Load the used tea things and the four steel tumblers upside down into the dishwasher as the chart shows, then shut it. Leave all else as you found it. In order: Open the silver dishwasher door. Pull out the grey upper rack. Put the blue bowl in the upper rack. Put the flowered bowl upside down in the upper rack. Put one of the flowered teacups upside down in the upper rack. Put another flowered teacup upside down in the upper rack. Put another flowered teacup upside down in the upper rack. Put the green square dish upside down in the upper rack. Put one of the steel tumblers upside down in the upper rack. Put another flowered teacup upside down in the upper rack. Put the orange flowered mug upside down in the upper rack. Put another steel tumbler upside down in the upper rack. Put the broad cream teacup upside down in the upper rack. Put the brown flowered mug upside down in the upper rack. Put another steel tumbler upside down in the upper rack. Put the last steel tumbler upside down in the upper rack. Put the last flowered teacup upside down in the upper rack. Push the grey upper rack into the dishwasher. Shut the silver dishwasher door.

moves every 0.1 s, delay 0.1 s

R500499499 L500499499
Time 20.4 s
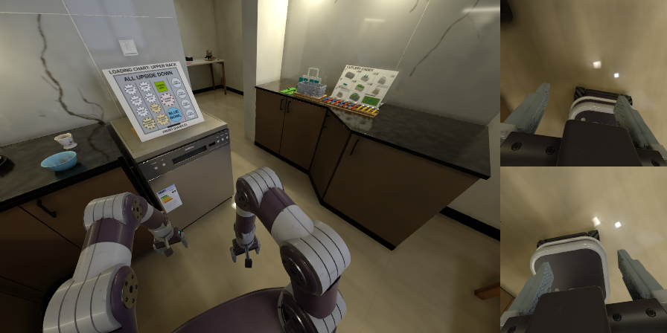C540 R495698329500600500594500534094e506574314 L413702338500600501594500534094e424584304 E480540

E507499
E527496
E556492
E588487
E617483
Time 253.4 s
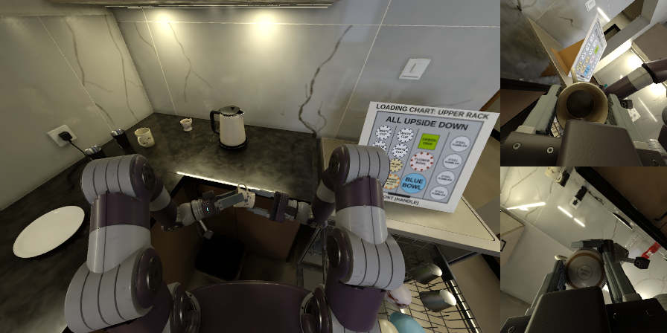C543 R500626339404498528480574436054e555560311 L493620340593493537524434429067e443559299 E500543

hold
hold
R512500497501500498500 L494500496
R533502495504501495500 L483501492
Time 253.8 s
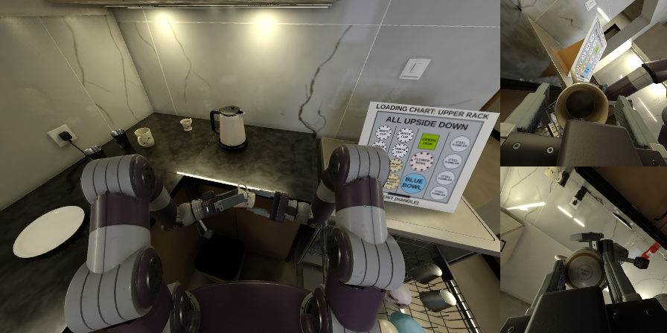C543 R500626339404498528480574436054e555560310 L493620340593494537523434429094e443558299 E500543

R549504495508503489500 L474501488
R554507498511506482500 L467501485
R555511500512507476500 L468501486
R557513500512507473500 L475501489
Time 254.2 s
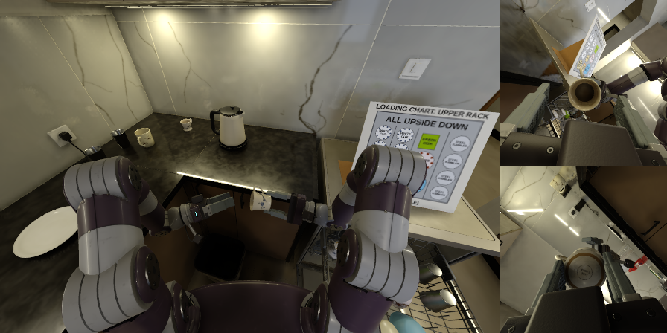C543 R517629338406510533489582444054e566557303 L483621335593494537524434429094e436559297 E500543

R561516498510507472500 L485500494
R564519494507507473500
R565522490505506473500
R565525486503506473500
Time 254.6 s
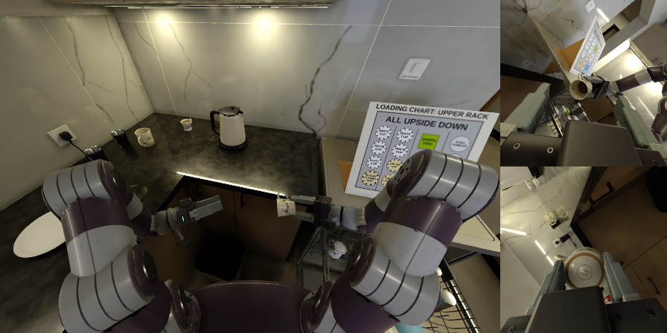C543 R543636337419538546517589457054e574551290 L476621333593494537524434429094e431559295 E500543

R562527483501506475500
R561529479500506476500
R559530476498506476500
R556531473497506478500
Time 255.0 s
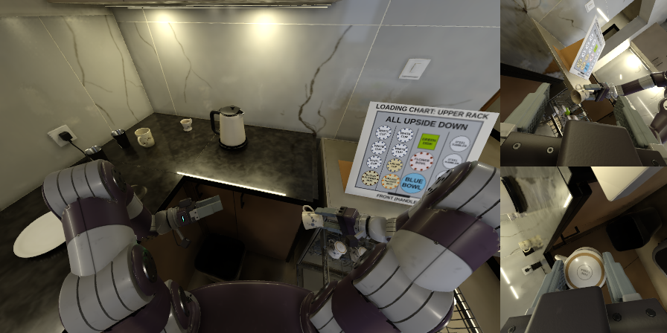C543 R569647331441561553544579457054e580550281 L476621333593494537524434429094e431559295 E500543

R554532471496505479500
R552533468495505480500
R551533465494505480500 L500500499
R549534462493505481500
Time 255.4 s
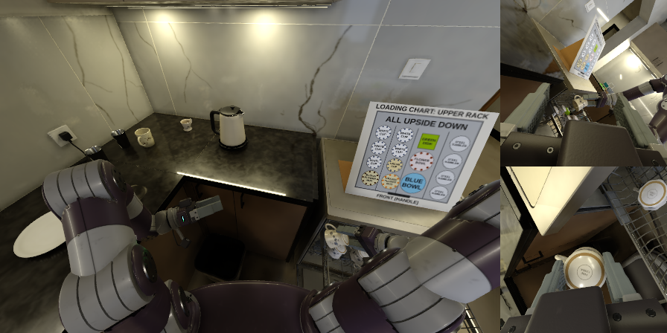C543 R592660319466577554561562450054e587553276 L476621333593494537524434429094e431559295 E500543

R547535459492505482500
R544534458491505483500 L499499499
R541535456491505483500
R539536455491505484500
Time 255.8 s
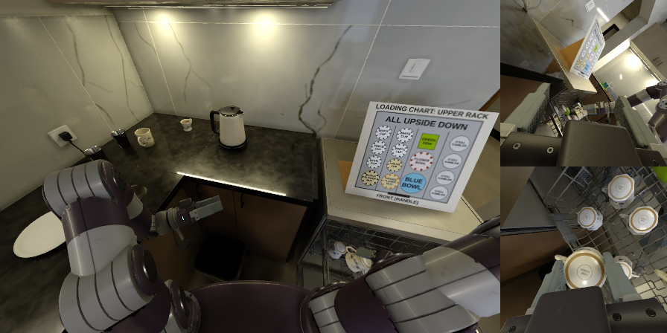C543 R612675303490587548570540441054e596559269 L476621333593494537524434429094e430559295 E500543

R532538458491505486500
R524540466492504489500
R515542476494502492500
R507542488
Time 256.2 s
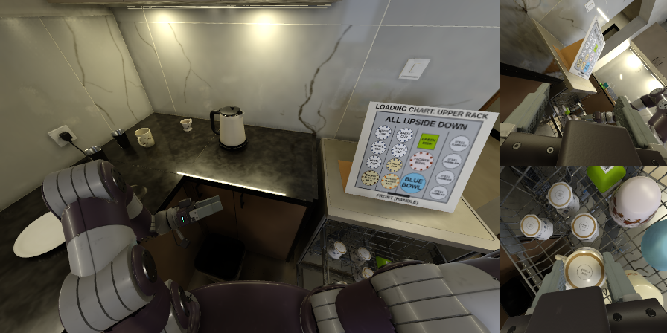C543 R624689288508592539572521434054e602572263 L476621333593494537524434429094e430559295 E500543

R502540495
R500536498499501499500
R499525499e498525500 Le500500501
R499511499
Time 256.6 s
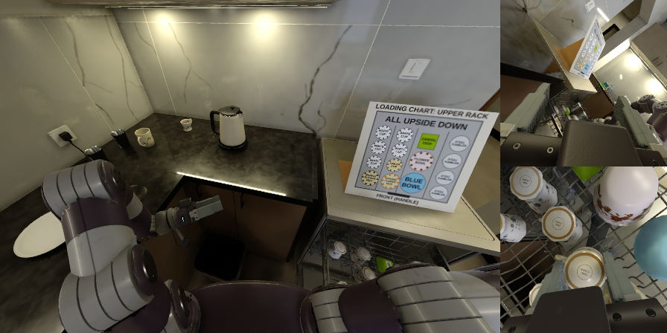C543 R627709283513593535572516433054e607588261 L476621333593494537524434429094e430559295 E500543

hold
hold
hold
hold
hold
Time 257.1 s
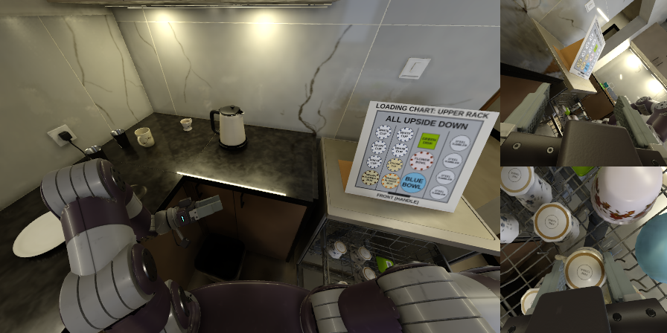C543 R627711283513593535572515432054e606590262 L476621333593494537524434429094e430559295 E500543

R499499500 L499500500
hold
L499500500
R500499500 L499500500
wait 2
R500501500
R500504499
R500505499
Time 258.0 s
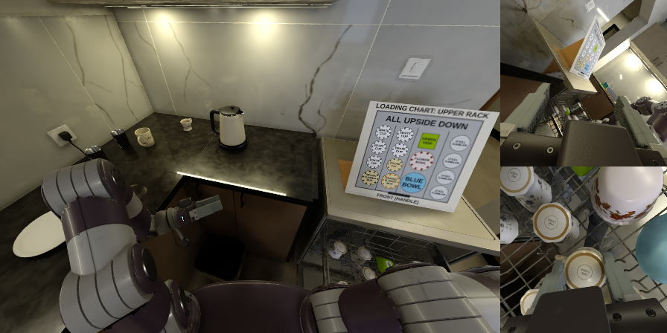C543 R628712283513593535572515432054e606591262 L476621333593494537524434429094e430559296 E500543

R499505499
R499504500
R499504500
R499505500
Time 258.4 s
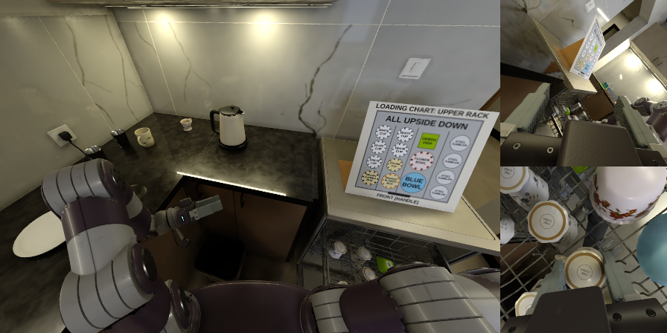C543 R628714283513593535572515432054e606593261 L475621333593494537524434429094e430559296 E500543

R500505500
R500499500
hold
hold
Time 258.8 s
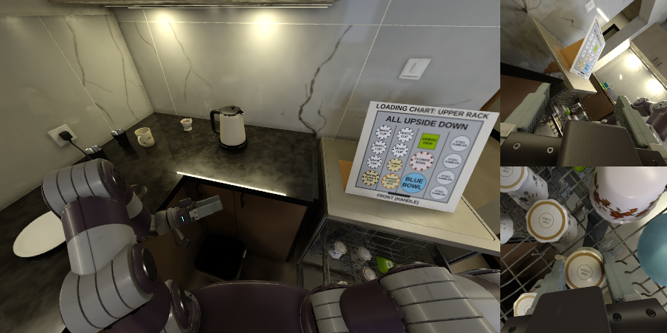C543 R628715283514593535572515432054e607594262 L476621333593494537524434429094e430559296 E500543

hold
hold
hold
R499499500500500500516
hold
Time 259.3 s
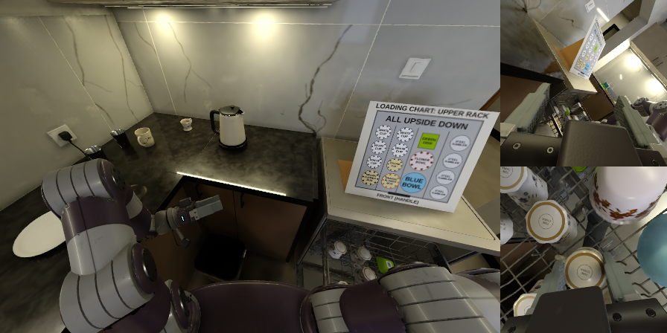C543 R628715283513593535572515432059e607594262 L476621333593494537524434429094e430559296 E500543

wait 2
R500498499
R499492497
R498485495
R496478493
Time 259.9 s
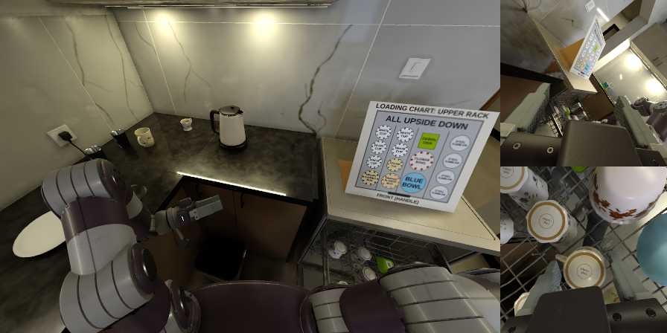C543 R627714283513593535572515432070e606593261 L475621333593494537524434429094e430559296 E500543

R496473491
R497470491
R497473493
R498484496
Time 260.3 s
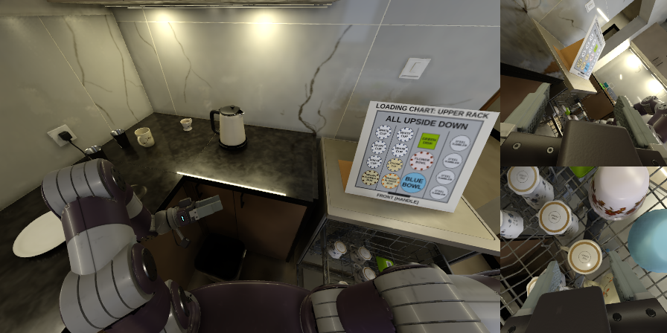C543 R626705280514593535572514432070e603582259 L476621333593494537524434429094e430559296 E500543

hold
hold
hold
hold
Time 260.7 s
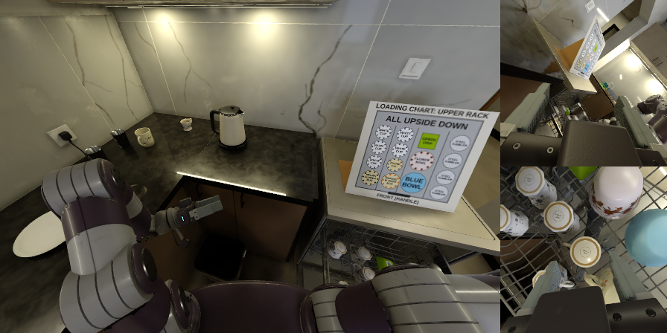C543 R626699278513593535572515432070e603579258 L476621333593494537524434429094e430559296 E500543

R499496501501499500500
R499481507501495499500
R498464515502490497500
R495453527504483495500
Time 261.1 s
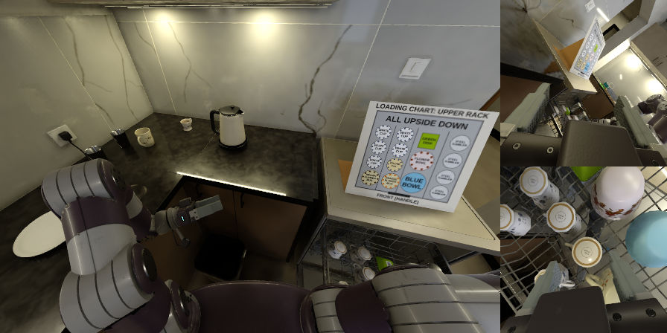C543 R626698279513593535573515433070e602576258 L476621333593494537524434429094e430559296 E500543

R491451537506477493503
R489450542506473492500
R487451542507472492503
R484452540508472492500
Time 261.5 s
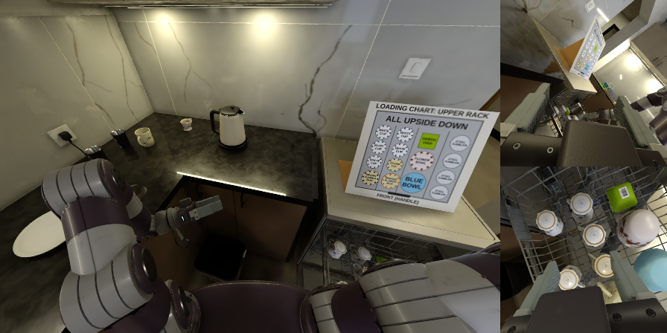C543 R623676293510589545591510461073e593561264 L476621333593494537524434429094e430559296 E500543

R481452540508472491503
R479454538508472491500
R476454538509472491504
R475456536510472492500
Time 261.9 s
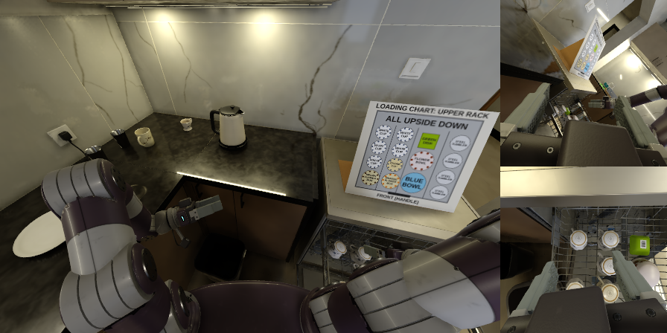C543 R615657310501583555600499500079e580550267 L476621333593494537524434429094e430559296 E500543

R473458534510472492503
R471461532510473491500
R469464530510474491503
R468466527511474492500
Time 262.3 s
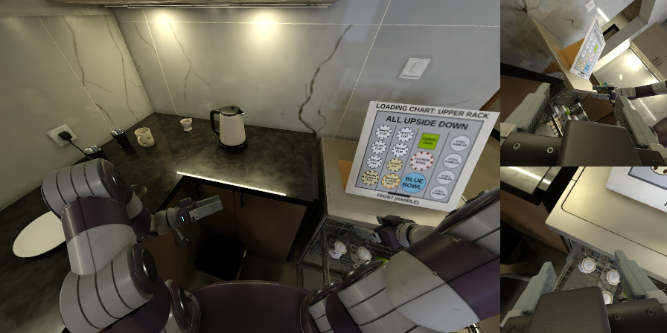C543 R604640324488577563591484537086e569544268 L476621333593494537524434429094e430559296 E500543

R467468525512474492500
R466471523512475493500
R464472522512474493504
R461475520513474492500
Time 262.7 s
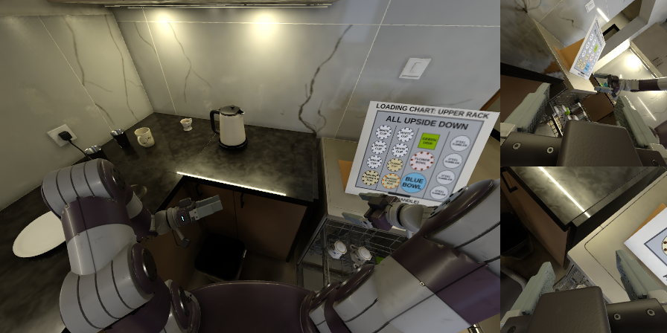C543 R590627335473569567570466563089e563542267 L476621333593494537524434429094e430559296 E500543

R460477517514474492500
R459479514514474493500
R458482512514474493500
R457485510515475494500e498496505 Le500500499
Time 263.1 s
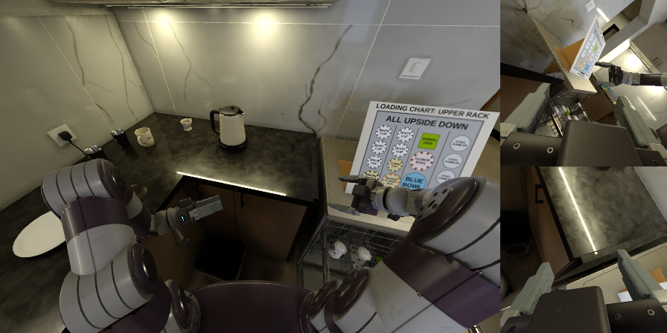C543 R574618343456562565538447576093e559542267 L476621333593494537524434429094e431559296 E500543

R456487507516475495500e499497506
R457490503517475495500e499500505
R456492501517475496500e499503505
R456493498517475496500e499503507
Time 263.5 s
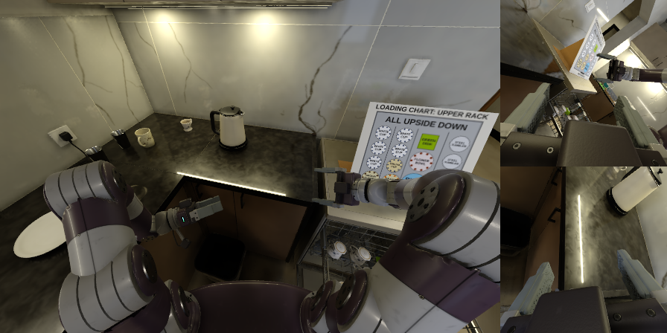C543 R556614346439553559506429570093e557541269 L476622333593494537524434429094e431560295 E500543

R457495495517475497500e499503508
R458497492518476498500e500503509
R457499490518476499500e499503511
R459501487518477499500e499503512
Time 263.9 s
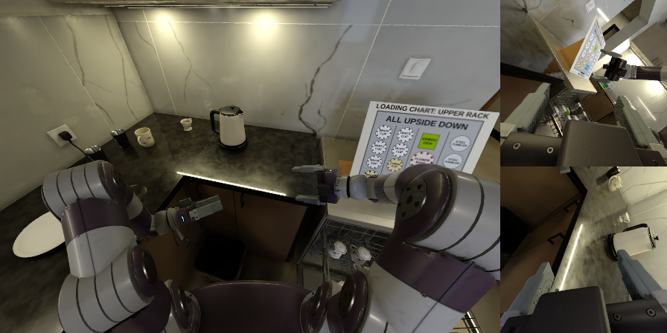C543 R538611344423544546480415548093e556542272 L476621333593494537524434429094e431559295 E500543

R461501486518478500500
R465501484517479501500
R470502485515482502500
R482501490509489501500
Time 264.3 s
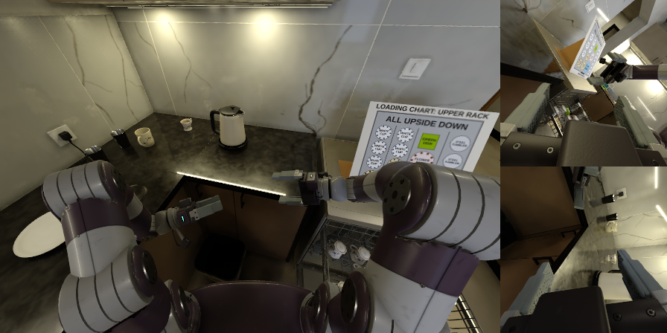C543 R523612340412537531468407521093e556544276 L476621333593494537524434429094e431560295 E500543

hold
hold
hold
hold
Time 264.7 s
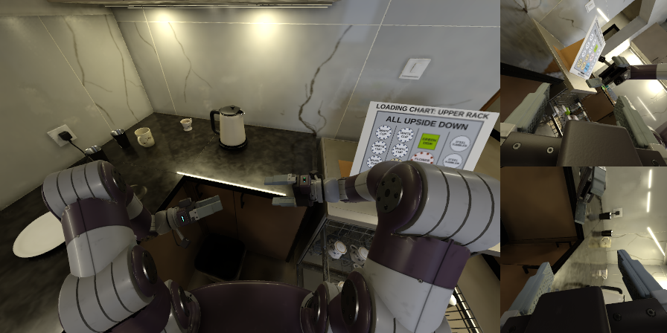C543 R516612337408533523468406507093e555544278 L476621333593494537524434429094e431560295 E500543

hold
R500497499 L500496499e500496501
R500492499 L500491499e500491501
R500486499e500487500 L500486499e499486502
R500481499e500482500 L500481499e499481502
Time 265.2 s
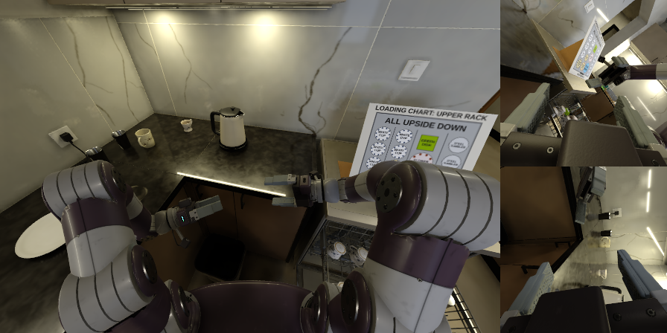C543 R516613337408533523468406507093e555545278 L476621333593494537524434429094e431560295 E500543

R500476499e500477500 L500476499e499476501
R501472499e500475499 L501472499e501473499
R501469499e499474497 L501470499e502472497
R500471499e499475497 L500471499e502473497
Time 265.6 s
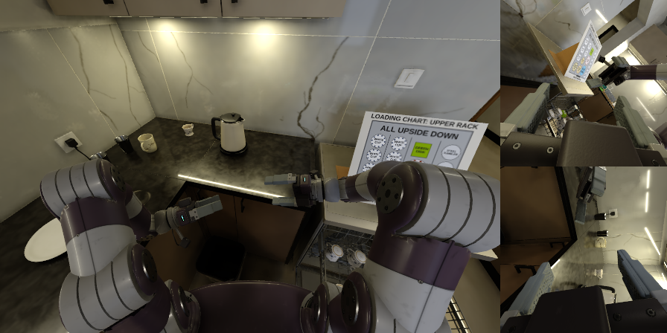C543 R517612337408533523468406507093e555545278 L476620333593494537524434429094e431560295 E500543

R500475499e500478500 L500475499e500477499
R500477499e500478501 L500477499e500478500
R500478499e501478501 L500478499e500479501
R500477499e500478501 L500477499e500478501
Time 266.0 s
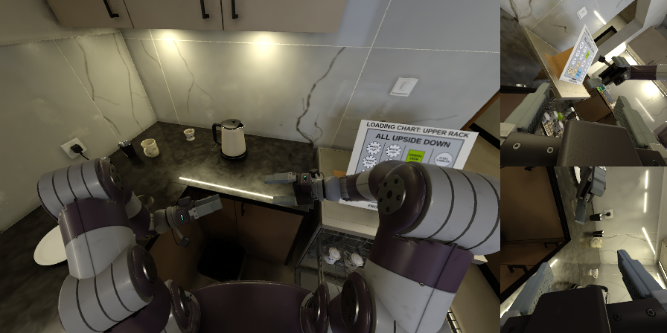C543 R516611337408533523468406507093e555544277 L476619333593494537524434429094e431558294 E500543

R500477499e500478501 L500477499e500478501
R500477499e500478501 L500477499e500478501
R501476499e500478500 L500476499e500477500
R501477499e500478501 L500477499e500478500
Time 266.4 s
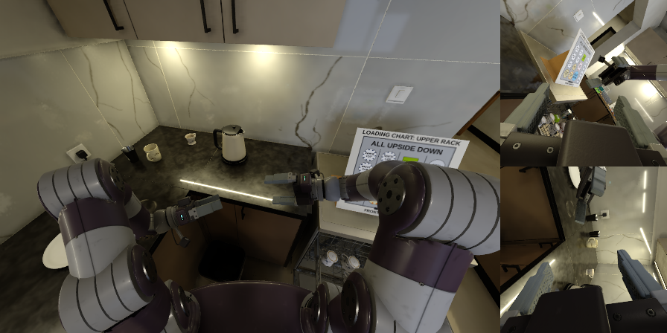C543 R516611337408533523468406507093e555545277 L476619333593494537524434429094e431559294 E500543

R500478499e501478501 L501478499e500478501
R500477499e500478501 L501477499e500478501
R500476499e500478500 L500477500e500477500
R500477499e500478500 L500477499e500478500
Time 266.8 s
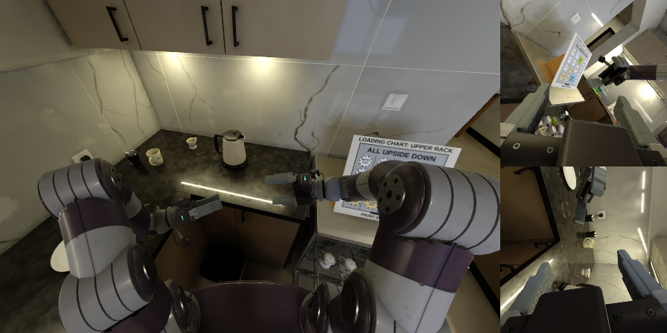C543 R516611337408533523468406507093e555545277 L476619333593494537524434429094e431559294 E500543

R500480499e501480502 L500480499e499480502
R500485499e502481505 L500484499e497484504
R501490499e502487504 L500490499e498490503
hold
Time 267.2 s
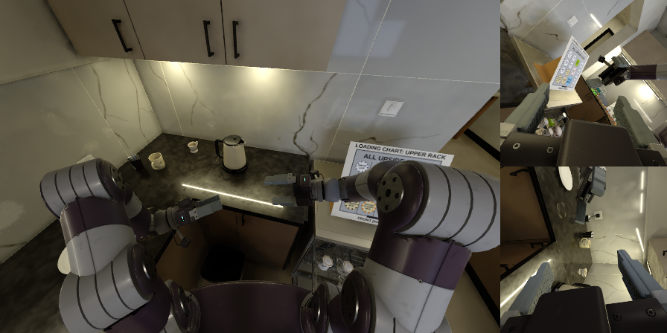C543 R516612337408533523468406507093e555545278 L476621333593494537524434429094e431560295 E500543

hold
R500499499
hold
hold
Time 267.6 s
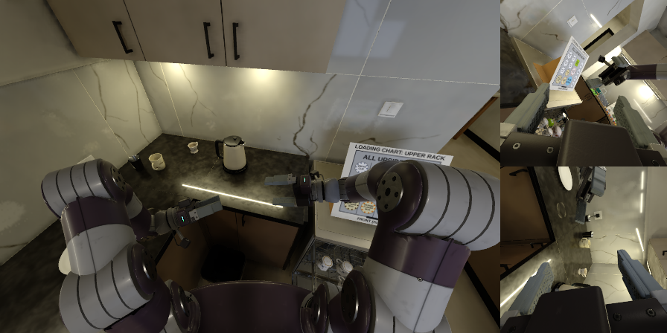C543 R517612337408533523468406507093e555544278 L476621333593494537524434429094e431559295 E500543

B500502499
B500509495
B500521488
B501535480
B502547473
